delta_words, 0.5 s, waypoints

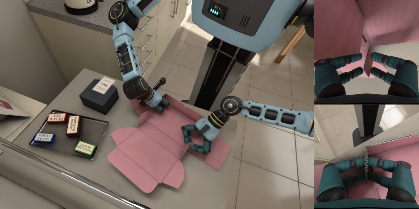R 51 639 473, 45 82 36, 63 0 -78, 0, tips 19 -6 108, 19 6 108, -19 6 107, -19 -6 107. L 152 628 256, -57 74 -36, 60 7 -80, 15, tips 19 15 109, 19 -16 109, -19 -15 109, -19 16 109. Base. Camera 666, 4 81 58, 100 -5 0

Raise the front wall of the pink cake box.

R right 0 tipaway 0t500511490i500483483m500484487r500516487 L right 22 up 33 away 30 tipaway 9 tipright 3 open 1t500501500i500501500m500500500r500500500 B500500500
